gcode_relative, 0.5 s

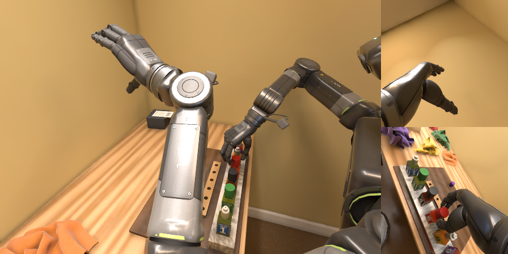R 411 16 139, 0 -1 -100, 57 82 -1, 38, tips 15 20 125, 24 73 125, 6 73 125, -10 41 65, -22 39 58. L 604 274 487, 94 0 -34, -34 0 -94, 96, tips 15 12 123, 21 -106 124, 4 -106 125, -13 -107 122, -28 -104 102. Camera 199 528 574, 55 -68 -49, -78 -62 -2

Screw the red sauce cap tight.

T1 G91 G1 X0.5 Y-0.2 Z0.1 A-0.3 B-0.2 C47.5 S38.1
T1 M100 (ring) 0.0 -1.2 1.0
T2 G91 G1 X0.3 Y-0.2 Z-0.1
